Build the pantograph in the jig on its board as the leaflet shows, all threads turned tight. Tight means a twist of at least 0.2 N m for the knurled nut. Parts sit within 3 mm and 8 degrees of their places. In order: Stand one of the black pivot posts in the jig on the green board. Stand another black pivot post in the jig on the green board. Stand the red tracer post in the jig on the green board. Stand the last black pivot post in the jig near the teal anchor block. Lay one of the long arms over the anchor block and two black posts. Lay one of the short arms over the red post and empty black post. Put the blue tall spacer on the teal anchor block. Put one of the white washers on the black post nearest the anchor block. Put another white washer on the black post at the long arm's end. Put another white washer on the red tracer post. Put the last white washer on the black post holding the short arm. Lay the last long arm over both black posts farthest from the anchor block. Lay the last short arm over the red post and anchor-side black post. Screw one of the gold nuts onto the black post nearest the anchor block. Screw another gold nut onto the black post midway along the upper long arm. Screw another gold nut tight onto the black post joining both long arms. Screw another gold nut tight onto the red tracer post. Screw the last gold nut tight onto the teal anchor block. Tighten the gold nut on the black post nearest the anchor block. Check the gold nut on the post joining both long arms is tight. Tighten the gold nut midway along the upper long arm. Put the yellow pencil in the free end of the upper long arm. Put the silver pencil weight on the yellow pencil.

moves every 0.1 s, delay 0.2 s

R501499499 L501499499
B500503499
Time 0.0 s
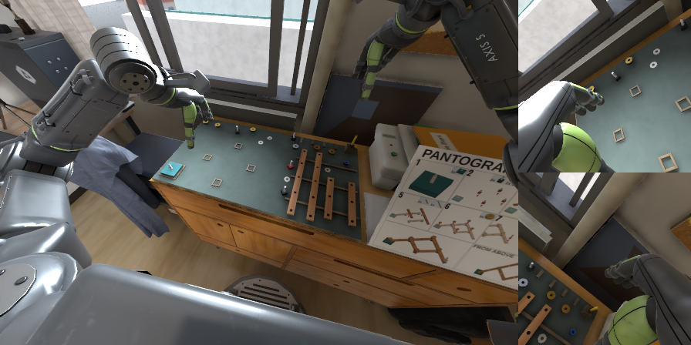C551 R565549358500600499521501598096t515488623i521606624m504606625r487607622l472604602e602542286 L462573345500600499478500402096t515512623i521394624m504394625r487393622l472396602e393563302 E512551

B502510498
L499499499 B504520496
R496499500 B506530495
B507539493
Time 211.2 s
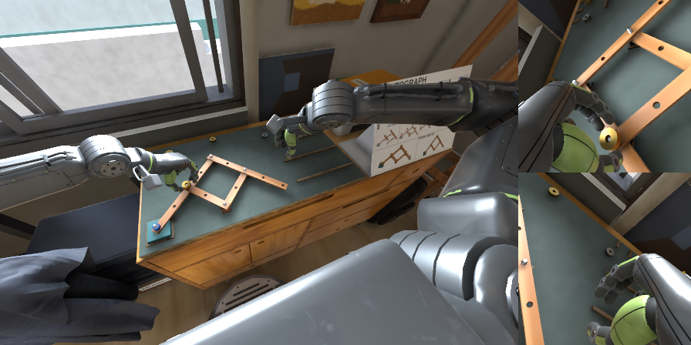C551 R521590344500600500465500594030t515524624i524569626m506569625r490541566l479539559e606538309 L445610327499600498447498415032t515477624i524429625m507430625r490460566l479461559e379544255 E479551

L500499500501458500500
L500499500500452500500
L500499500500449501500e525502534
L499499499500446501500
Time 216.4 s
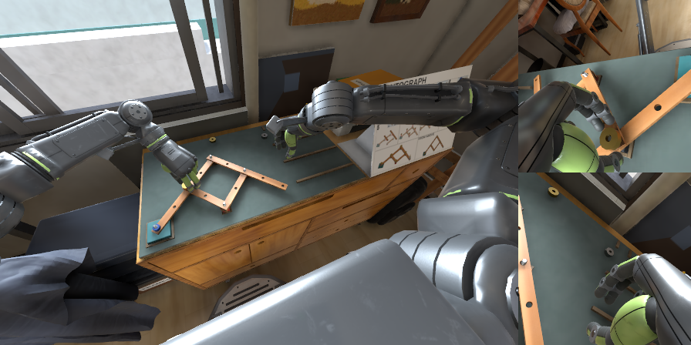C551 R521590343500600500465500594030t515524624i524569626m506569625r490541566l479539559e606538309 L445610327500600499410501543033t515478624i524430625m506430625r490459560l478461555e396555275 E479551

L500498500501450500500r500501503
L500499500501455500500r500500502e482479474
L500500499500459499500r500500502l500500502
L500498499500463499500r500500502e495472488
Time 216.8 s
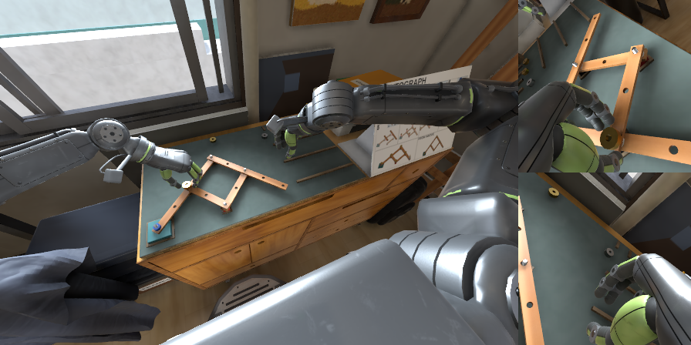C551 R521590344500600500465500594030t515524624i524569626m506569625r490541566l479539559e606538309 L446610327500600499405499469033t515477624i524430625m506429625r490461564l479461557e383551261 E479551

L500498500500467500500r500499501l500500502
L500499500500470500500r500499501
L501500498500470500500e501495500
L500499498500468500500e498513500
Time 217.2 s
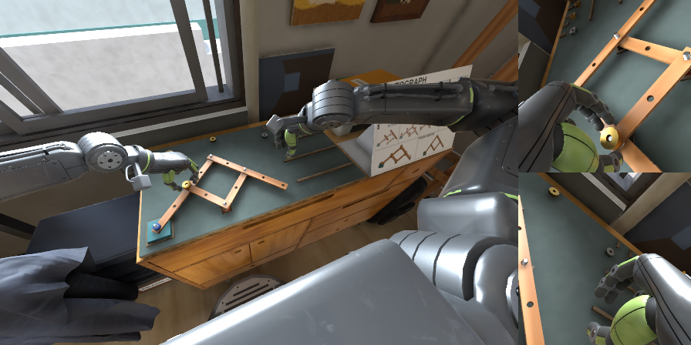C551 R521590344500600500465500594030t515524624i524569626m506569625r490541566l479539559e606538309 L445610327500600499434499425033t515477624i524430625m506429625r490460565l479461559e380539256 E479551

L499499500500466500500e498525503
L498499500500462500500e502526509
L498499500500455501500
L499498501500460501500
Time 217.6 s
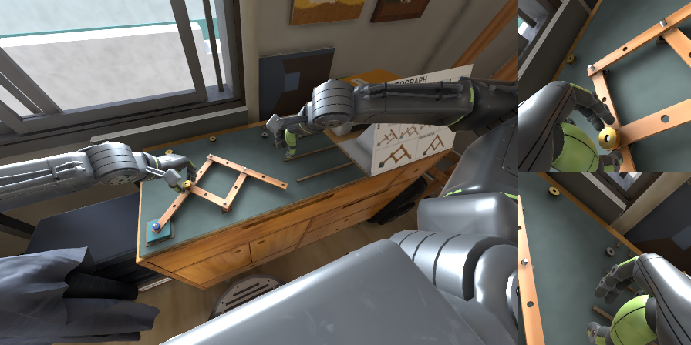C551 R521590344500600500465500594030t515524624i524569626m506569625r490541566l479539559e606538309 L445609327500600498477498403033t515477624i524430625m506429625r490460566l479461560e380542256 E479551

L501499500501479500500
hold
hold
hold
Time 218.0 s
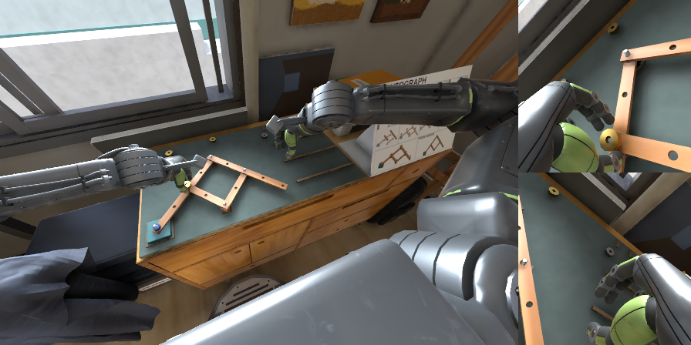C551 R521591344500600500465500594030t515524624i524569626m506569625r490541566l479539559e605538309 L445610327501600499521499402033t515477624i524430625m506429625r490460566l479461560e384548263 E479551

hold
Lt500495500i500505500m500504500
L500499500500501501500m500505500
L500499499500502501500t500495500i500505500
L499499499500502500500t500501500i500506500m500505500
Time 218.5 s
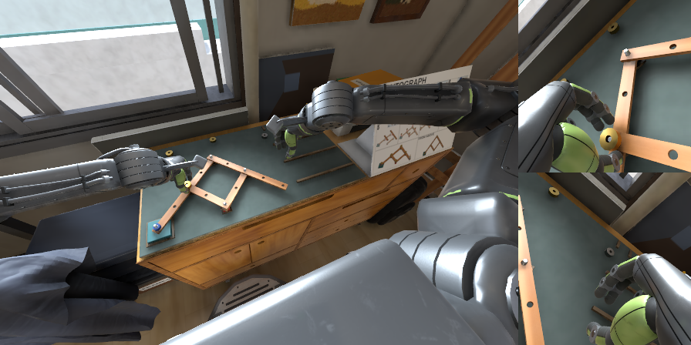C551 R521590344500600500465500594030t515524624i524569626m506569625r490541566l479539559e606538309 L445610327501600499521499402031t515476624i524431625m506430625r490460566l479461560e384548263 E479551

Li500505500m500505500
L499499499500501500500i500506500m500505500
L500500499500502500500i499501500m500505500
L500500499500505500500m500505500
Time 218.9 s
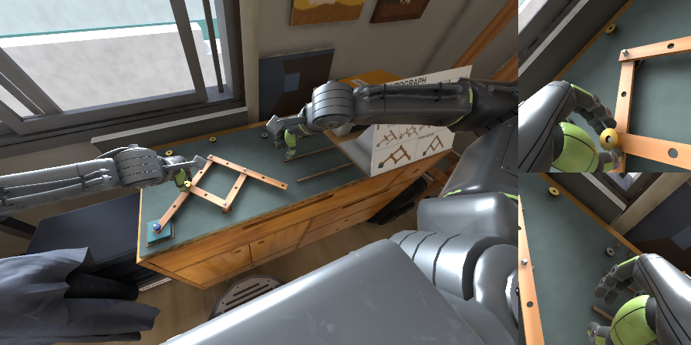C551 R521590344500600500465500594030t515524624i524569626m506569625r490541566l479539559e606538309 L445610327500600499518499402023t515475625i524437626m506437625r490460566l479461560e384548263 E479551

L500500498500521500500t500498500i499503499m500500499
L500499498500538499500t500491498i499506498m500502498r500500499l500500499e487493479
L500499498500542499500t501485497i499509498m500503498r500500497l501500497
L500499498500538499500t501481495i498511497m500507498e495491490
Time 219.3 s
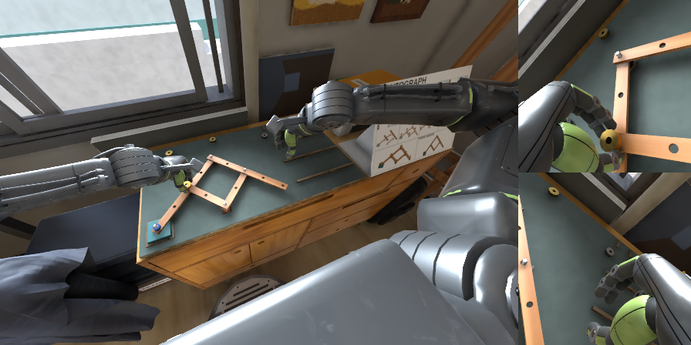C551 R521590344500600500465500594030t515524624i524569626m506569625r490541566l479539559e606538309 L445610327499600499504499400021t515476625i524438626m506441625r490460566l479461560e382548260 E479551

L500499498500535500500t501483495i498512496r500500497
L500499499501534500500r500500497l501500498
L500499499500533499500t500485496m499507497l500500498
L500498498500533499500r500500497l500500498e503510506
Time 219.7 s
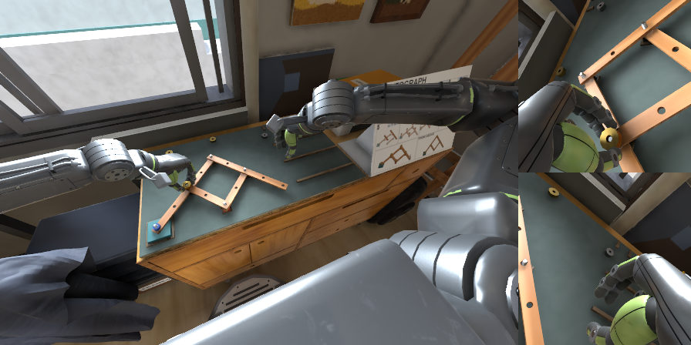C551 R521590344500600500465500594030t515524624i524569626m506569625r490541566l479539559e606538309 L445610327499600499448498414018t516472624i524438626m506440625r490460563l479461557e379544255 E479551

L500499498500537500500r500500497l500500498
L500499498500540500500
L500499497500544500500i499512496m500505498r500499498l500499498
L500500495500549500500t500484495e522512530
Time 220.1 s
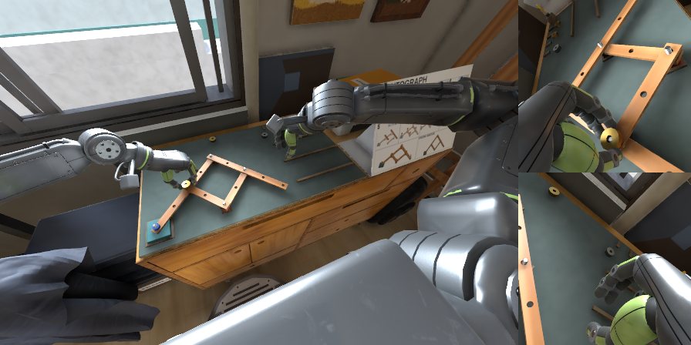C551 R521590343500600500465500594030t515524624i524569626m506569625r490541566l479539559e606538309 L445609327500600499413499451019t516473624i523437626m505442625r491460560l479461554e380548257 E479551

L501500493499552500500
L500500491498553501500t500485495i500517495m500502499r499499498l500499499
L498501490498554502500t501489497l500499499e538502535
L496500492499553502500m500502499r499499499l500499499e539498531
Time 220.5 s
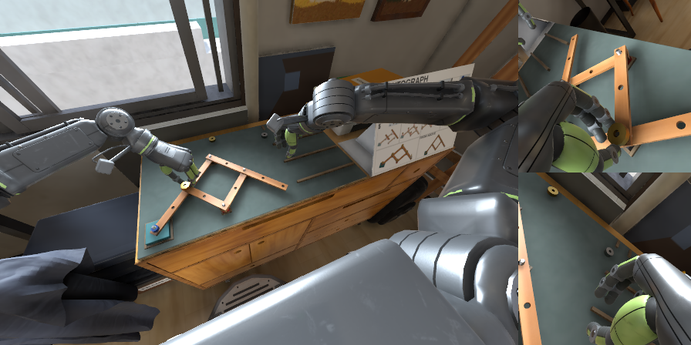C551 R521590343500600499465501594030t515524624i524569626m506569625r490541566l479539559e606537308 L446608328501600501401501516010t515466623i522436627m505446623r491459558l479460552e389553267 E479551

L494500494499543501500i500507498m500502500r500498499l500499499e534498526
L495501497499522501500t501497499m500502500
L495502498499507502500t501496499i499504499m500502500
Lt501495499i499505499m500503499
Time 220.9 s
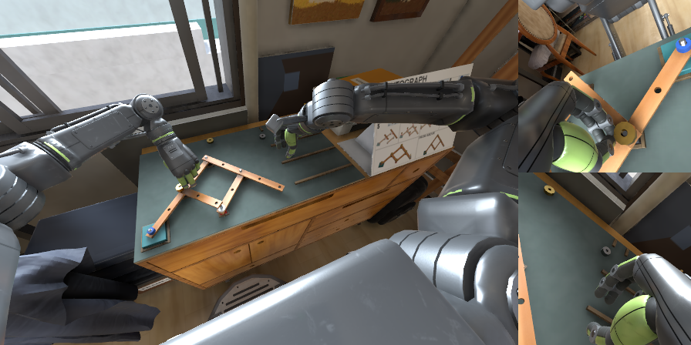C551 R520590343500600500465500594030t515524624i524569626m506569625r490541566l479539559e605537309 L446609327502600500437502578000t516458620i523449623m505448622r490458556l478458551e403554281 E479551

hold
Lt501494498i500506499m500503499
Lt501493498
L499499499500500500500i499506498m500503499
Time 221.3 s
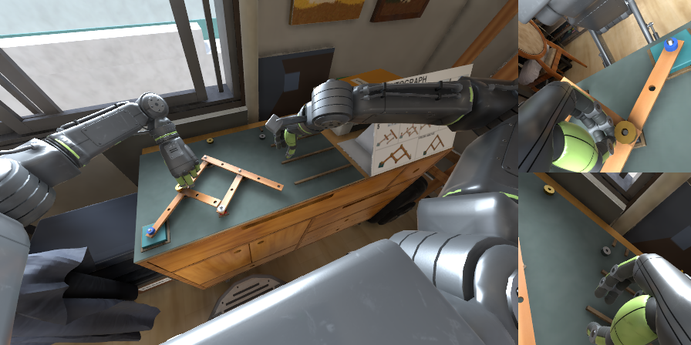C551 R520590343500600500465500594030t515524624i524569626m506569625r490541566l479539559e605537309 L446608327502600499442502582000t515458621i522450624m506450622r490457556l478458551e405554282 E479551

Lt501492498m500503499
Li498506498m500504499
Lt501492497
Lm500504499
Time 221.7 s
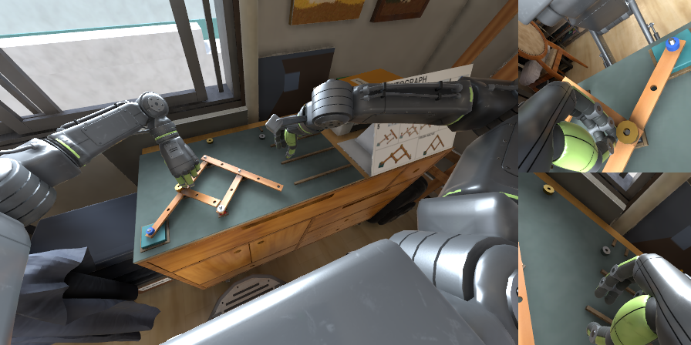C551 R521590343500600500465500594030t515524624i524569626m506569625r490541566l479539559e605537309 L446608327503600499443503582000t515458622i523450624m506451622r490457556l478458551e405554282 E479551

Lt500499499i500503499m500501500r500499498l500499499
Lt500504501i501500500m500498501r500499499l500500499
Lr500501502l501501502
Lm500499501r500502504l501502503
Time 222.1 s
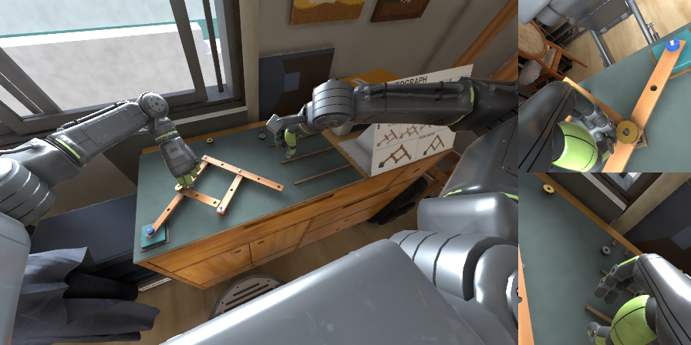C551 R521590343500600500465500594030t515524624i524569626m506569625r490541566l479539559e605537309 L446608327502600499442502582000t515459622i523451625m506451623r490457555l478458551e405554282 E479551

L499500499t500498500i500502500m500501500r500502504l501502504
L501500499t501491497i499505498m500505498l500501502
L502500499t501487496i498507498m500506497r500499499l500499500
L502500499t501492497i498505498m500503498r500499497l500499498
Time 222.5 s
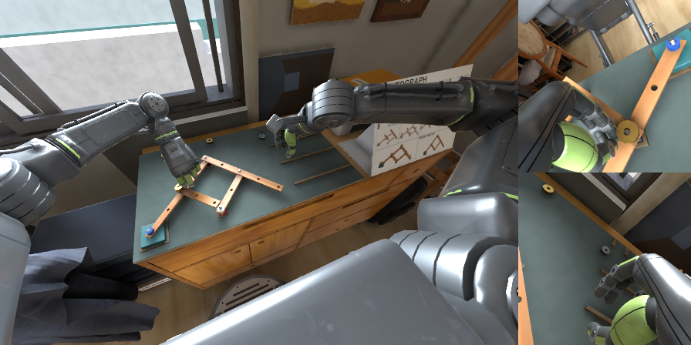C551 R521590343500600500465500594030t515524624i524569626m506569625r490541566l479539559e605537309 L446608327502600499442502582000t515462623i524451625m506450624r490458558l478459553e405554282 E479551

L502499499t500502501i499500500m500499501
L502499499t500502501r500500499
L502499499i501498500r500500502l501500501
L502499500m500501500l501501502
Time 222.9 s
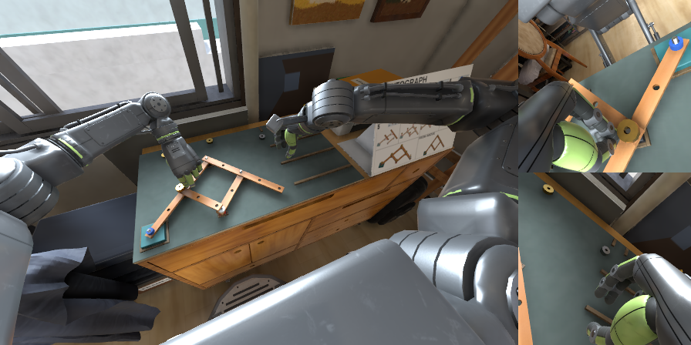C551 R521590343500600500465500594030t515524624i524569626m506569625r490541566l479539559e606537309 L448609327502600499442502582000t515460623i523453625m506451624r490458557l478459552e406554283 E479551

L502499500r500501503
L502499499t501498499l500501502
Ll500500501
hold
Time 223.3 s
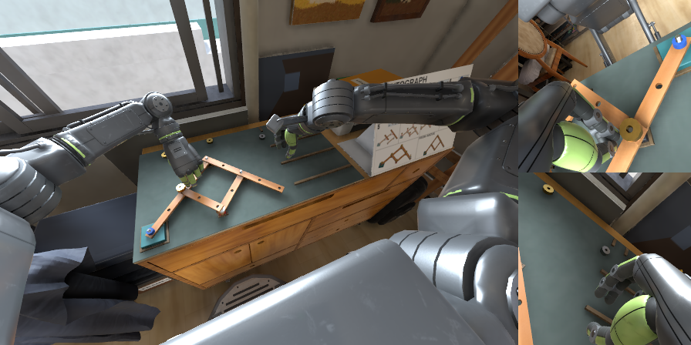C551 R521590343500600500465500594030t515524624i524569626m506569625r490541566l479539559e606537309 L449609327502600499442502582000t514462624i523453624m506451625r490458559l479460554e407554283 E479551

L500499499t501497500i500498500
hold
Li501496501
L499495498t501499500i501496501m500498500r500500501l500500501
L499490498t501507500i502489502m500489501r500500502l500500502
L498489498500498500500t501515501i501479501m501479502r500501505l500500503
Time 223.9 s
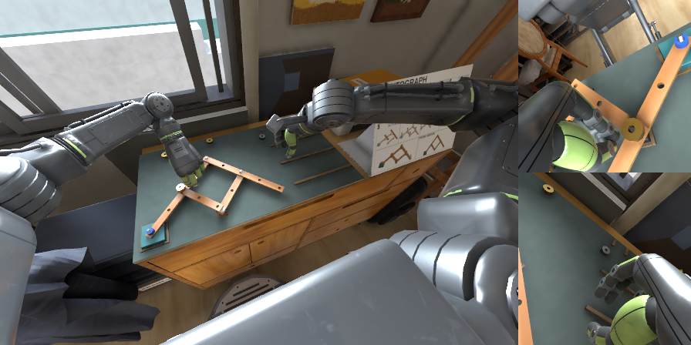C551 R521590343500600500465500594030t515524624i524569626m506569625r490541566l479539559e606537309 L449609327502600499442502582000t514462624i523453624m506451625r490459560l479460554e407554283 E479551

L497492498500495499500t501516500i501479501m500483500r500501505
L496496497499491499500i500483499m500487500r500501503
L494499497498487499500t500505500i500491499r500500502l500500501
L492500496498484498500m500497500e485500490
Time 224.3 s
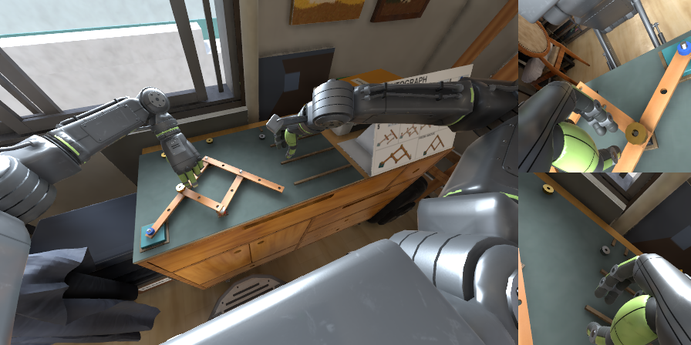C551 R521590343500600500465500594030t515524624i524569626m506569625r490541566l479539559e606537309 L448605327502600499440502580023t515473624i524437627m507433626r491460564l478460557e405553282 E479551

L492499496499483498500l500500501
L492499496499484499500l501501502
L493500495498484498500
L492499496498484498500
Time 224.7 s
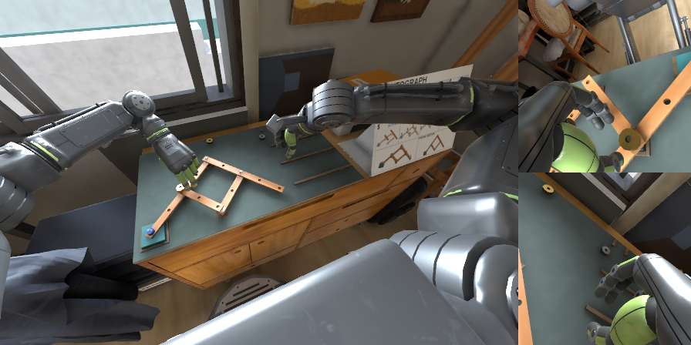C551 R521590343500600500465500594030t515524624i524569626m506569625r490541566l479539559e606538309 L446605326505600497423506564035t515478624i524428626m507428625r491460566l478460558e399553278 E479551

L492499496498484498500
L493499496499487499500
L495499497500491499500
L498499498500494499500
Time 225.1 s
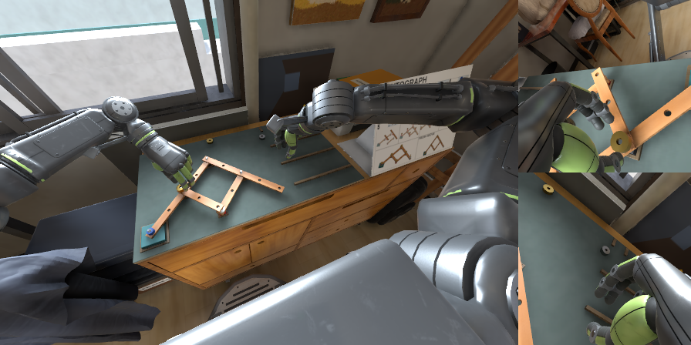C551 R521590343500600500465500594030t515524624i524569626m506569625r490541566l479539559e606538309 L443605324508600495410509544035t515478624i524428626m507428625r491460566l479461560e392555272 E479551

hold
hold
L499500499
L499504499
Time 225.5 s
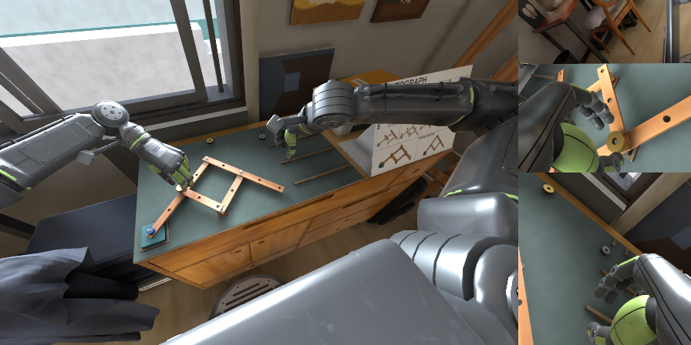C551 R521590344500600500465500594030t515524624i524569626m506569625r490541566l479539559e606538309 L442605324509599495407510534035t515478624i524428626m507428625r491460566l479461560e389555269 E479551

L500508498
L501509498e501502501
L501508498e501502501
Le501502501
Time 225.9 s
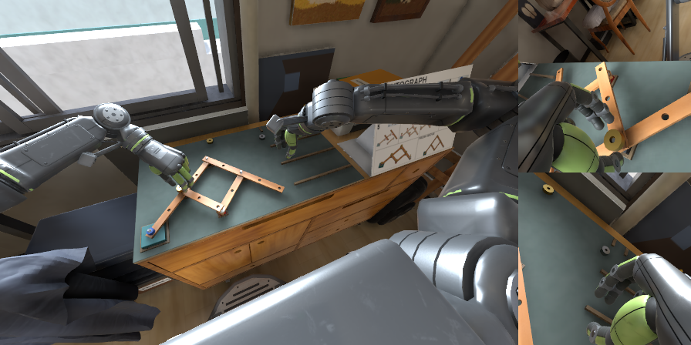C551 R521590344500600500465500594030t515524624i524569626m506569625r490541566l479539559e606538309 L442607324509599495407510535035t515478624i524428626m507428625r491460566l479461560e389556269 E479551

L500501499
hold
hold
Lt500495500i500505500m500505500
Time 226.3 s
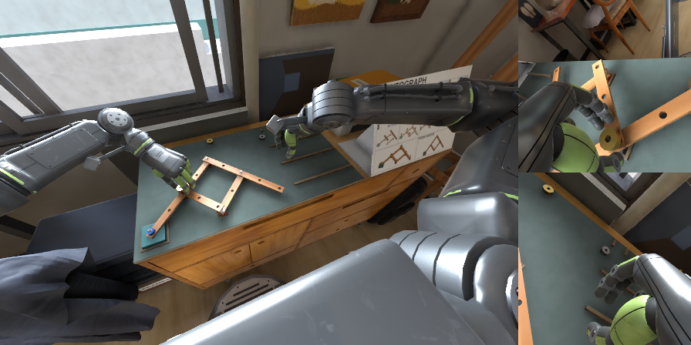C551 R521590344500600500465500594030t515524624i524569626m506569625r490541566l479539559e606538309 L442610324510599495407511535035t515478624i524428625m507428625r491460566l479461560e390557269 E479551

L500502499
Lt500495500i500506500m500505500
L500502499501499501500t500496500i500506500m500505500
Lt500501500i500505500m500505500
Li499505500m500505500
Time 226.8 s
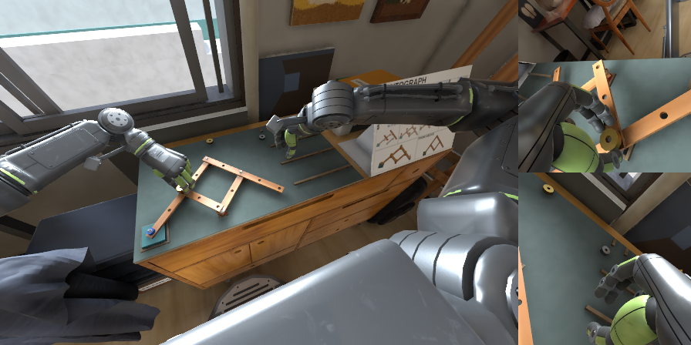C551 R521590344500600500465500594030t515524624i524569626m506569625r490541566l479539559e606538309 L442610324510599495407511535027t515474624i524432625m507433625r491460566l479461560e390557269 E479551

L499502499500499500500i499505500m500505500
Li500501500m500505500
Li500499500m500505500
L499502499500499501500t500492499i500503499m500503499r500500499l500500499
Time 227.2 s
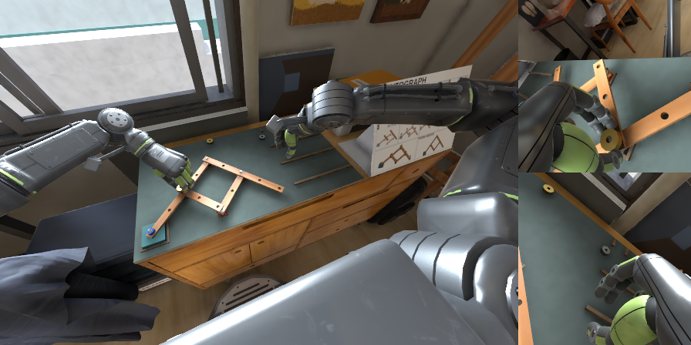C551 R521590344500600500465500594030t515524624i524569626m506569625r490541566l479539559e606538309 L442609324510599496406510533022t515476625i524438626m507439625r491460566l479461560e389557269 E479551

Lt501480495i499509497m499507496r500500497l500500498
Lt502470490i498515495m499512493l500500497
Lt503469488i497516494m499514492r500500497
L499501498500498500500t503469488i497517494m499514493r499500497l501500497
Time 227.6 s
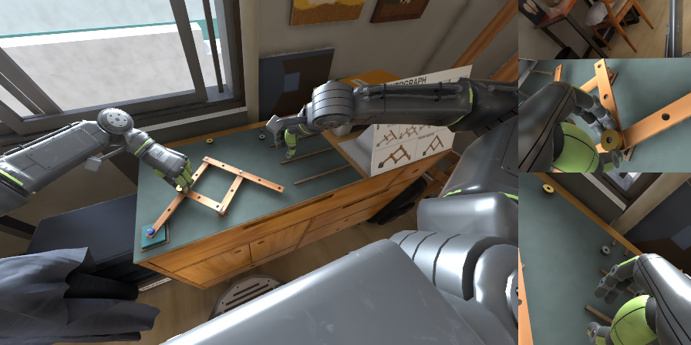C551 R521590344500600500465500594030t515524624i524569626m506569625r490541566l479539559e606538309 L443610324509599496406510532019t515474625i524439625m507441625r491460565l479461559e389557269 E479551

L499501498499492500500
L499501498499486501500r500500497l501499498
L499501498499484501500r500500497l500500498e490497489
L499501499499484501500
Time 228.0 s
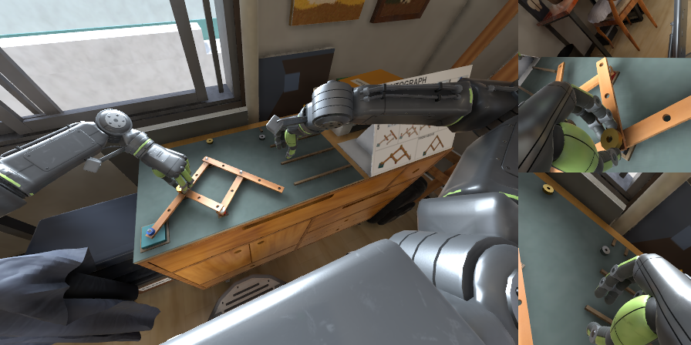C551 R521590344500600500465500594030t515524624i524569626m506569625r490541566l479539559e606538309 L442610324510599496404511527016t514472624i525440625m506442624r490460562l479461556e388557267 E479551

L499501499499483501500t508470488r500499497l500500498
L499501499499484501500
L499501499499490501500
Lr500499499l500499499
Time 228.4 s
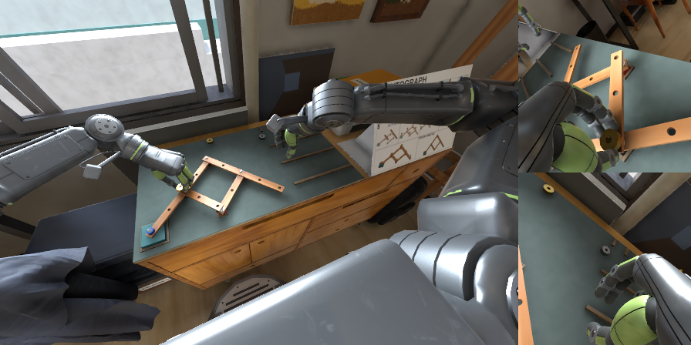C551 R521590344500600500465500594030t515524624i524569626m506569625r490541566l479539559e606538309 L442609324509599496401510503016t512472624i525441625m506442625r490460559l479461553e384556262 E479551

L499501499500499500500
hold
L499501498t508469488r499499499l500499499
L499501498500497501500t509471489m499513494
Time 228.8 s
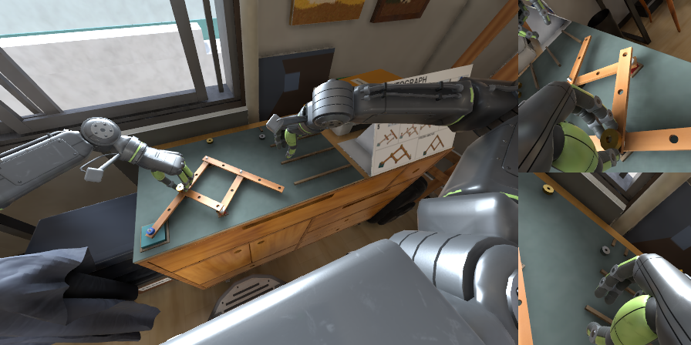C551 R521590344500600500465500594030t515524624i524569626m506569625r490541566l479539559e606538309 L442609324510599496401509494016t513472624i525441625m506442625r490459557l479459552e383555261 E479551

L499501499499484501500t508473491i496514495m499512495r499499499
L499501499497471502500t508475492m500511495r500499499e488489482
L499501498497466502500t507476492i496513495m500510496
L499501498497465501500t506477492m500509496
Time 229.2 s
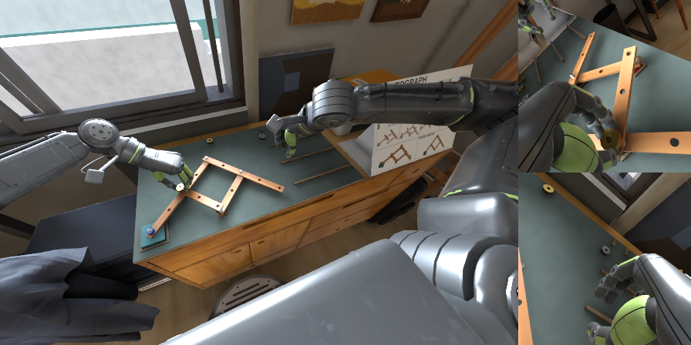C551 R521590344500600500465500594030t515524624i524569626m506569625r490541566l479539559e606538309 L442609324510599496402509484016t514472624i525440625m505442625r490458556l478458551e381555258 E479551

L499502498497466501500i497513495e493480486
L499502498497466502500t505478493m500508496
L500501498497467502500
L500501498497469501500t504479494
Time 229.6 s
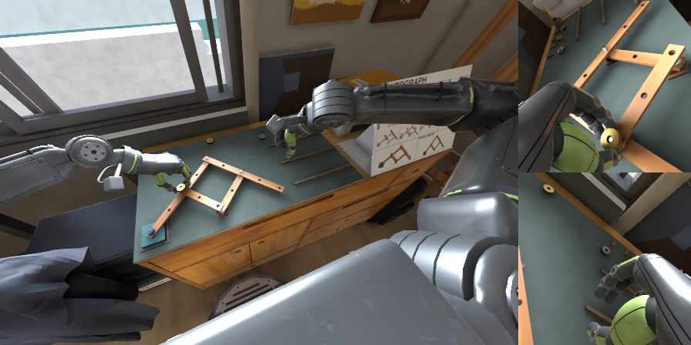C551 R521590344500600500465500594030t515524624i524569626m506569625r490541566l479539559e606538309 L442610325509599496422505438017t516473624i524440625m506442625r490457556l478458551e377548251 E479551

L500501498497469501500e502494502
L501501498497468501500
L501501498497466501500i498513496m499507498
L501501498497466501500
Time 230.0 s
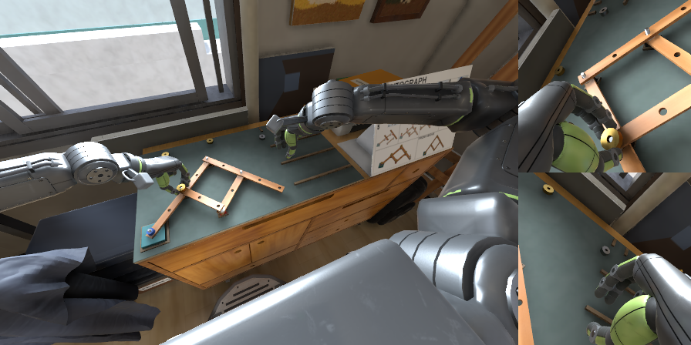C551 R521590344500600500465500594030t515524624i524569626m506569625r490541566l479539559e606538309 L442610325509600495459500409017t516473624i524440625m506443624r490457556l478458551e377540250 E479551

L501501498497466502500e510500518
L501501498497465502500
L501501499497465501500e517497525
L501501499496466501500
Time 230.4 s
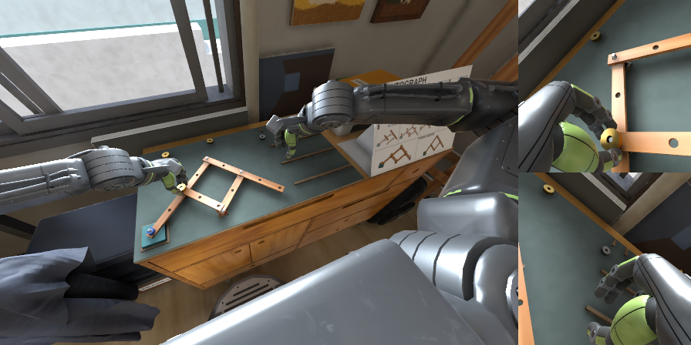C551 R521590344500600500465500594030t515524624i524569626m506569625r490541566l479539559e606538309 L442610325509600496508495400017t516473624i524440626m505443625r490457556l478458551e380541256 E479551

L500501498497476501500
L501501498499489501500m500506497
hold
hold
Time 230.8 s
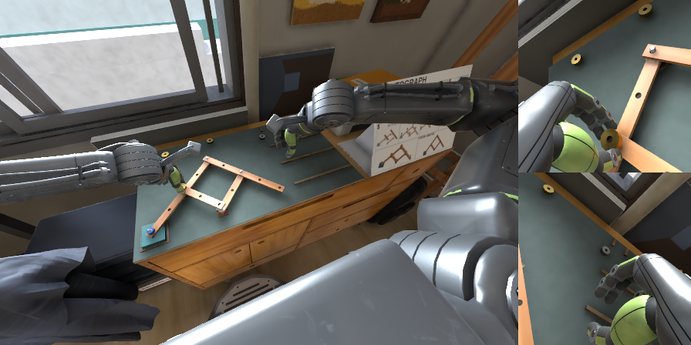C551 R521590344500600500465500594030t515524624i524569626m506569625r490541566l479539559e606537309 L441609324509599496551492414017t515473624i524440626m505443625r490457556l478458551e386539264 E479551

hold
hold
L501501499500501501500t503488497i498507497m500504498
L502500499500502503500t500499500i500501500m500501500
L502500498500503502500t500502500i500498500m500498500
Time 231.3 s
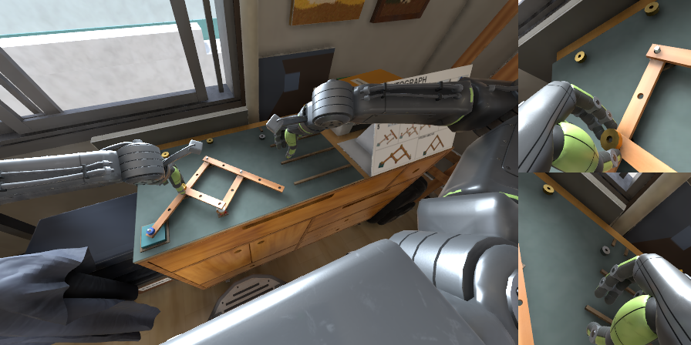C551 R521590344500600500465500594030t515524624i524569626m506569625r490541566l479539559e606538309 L441609324508600496553492416017t514473624i524440626m506443625r490457556l478458551e387539265 E479551

L502500498500506501500t500504500i500496500m500496500
L501500498501519499500t501508500i500489500m500487500r500501502l500501501
L501500499502532498500i500489500m500486500r500502504l500501504e484500478
L499499499503539498500t501501500i500493500m501491500l500501503
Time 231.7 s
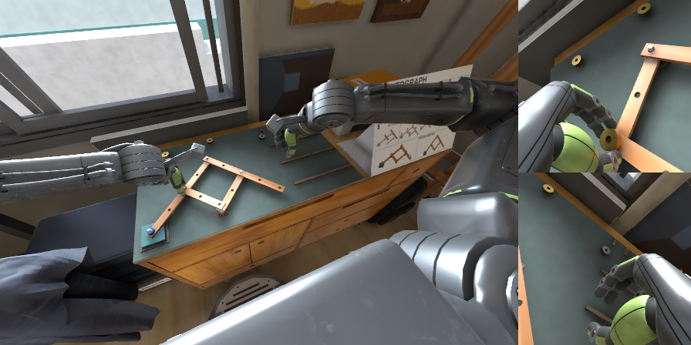C551 R521590344500600500465500594030t515524624i524569626m506569625r490541566l479539559e606538309 L442610324506600495545493411024t514477625i524437626m505439625r490457556l478458551e387539265 E479551

L500498499503540498500t500497500r500501506l501501505
L500498499503540498500i500501500e488500480
L500499499503539499500m500501500r500500504l500500503e494492487
L499499499503535499500r500500502l500500502
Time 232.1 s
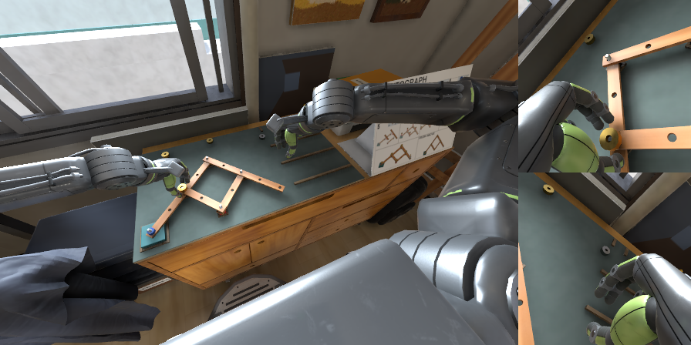C551 R521590344500600500465500594030t515524624i524569626m506569625r490541566l479539559e606538309 L442610324506600495489496401036t515479625i524428626m506428625r490459562l478460556e380540255 E479551

L500498500503532498500r500500502l500500502
L500498500503531498500r500500502e496519498
L500499499502533499500e497536502
L500500498502535499500l501501501e500539506
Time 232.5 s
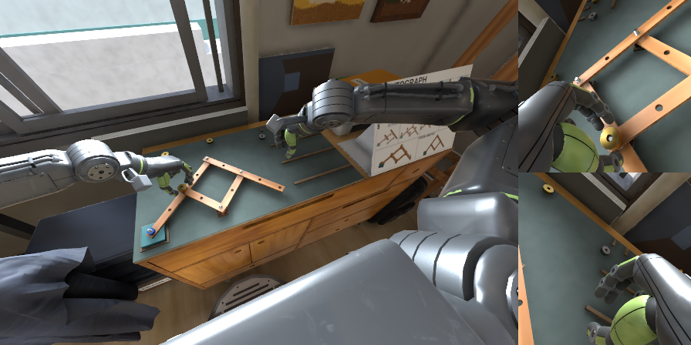C551 R521590344500600500465500594030t515524624i524569626m506569625r490541566l479539559e606538309 L442609325506600496441500419034t515478625i524429626m506429625r490459565l478460559e378539251 E479551

L500500498502538499500
L500499498503539499500
L501498498503540498500
L501499498503539498500
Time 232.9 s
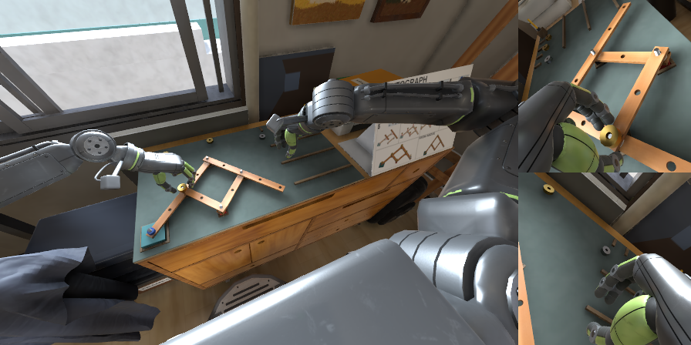C551 R521590344500600500465500594030t515524624i524569626m506569625r490541566l479539559e606537309 L443609324506600496408504461034t515478625i524429626m506429625r490459566l479461560e378552254 E479551

L500499499502526499500
hold
hold
hold
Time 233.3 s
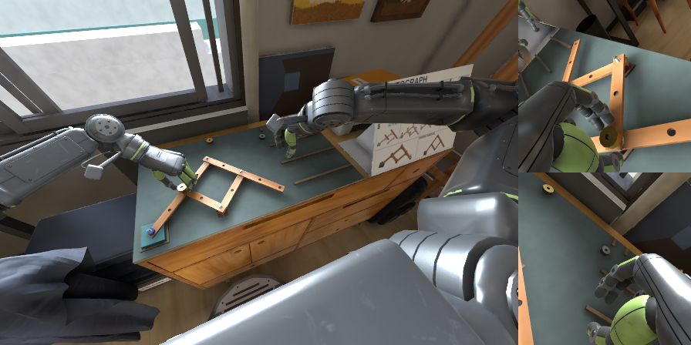C551 R521590343500600500465500594030t515524624i524569626m506569625r490541566l479539559e606537309 L443609324507600496400507505034t515478625i524429626m506429625r490459566l479461560e384558262 E479551

hold
L502500498502500504500t500494500i500506500m500504500
L504500498503499507500m500505500
L503499498t500494500i500506500
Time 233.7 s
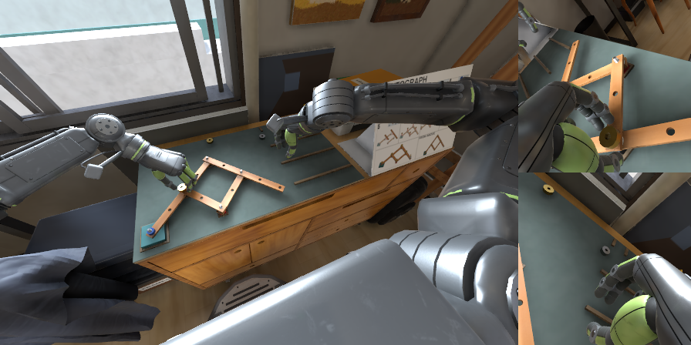C551 R521590344500600500465500594030t515524624i524569626m506569625r490541566l479539559e606537309 L443609324506600496400506505034t515478625i524429626m506429625r490459566l479461560e385558263 E479551

L501500498501499501500t500499499i500507499m500505500
Lt500499499m500505500
L500500499500499500500i500506499m500505500
L500499499500498500500i500505500m500505500
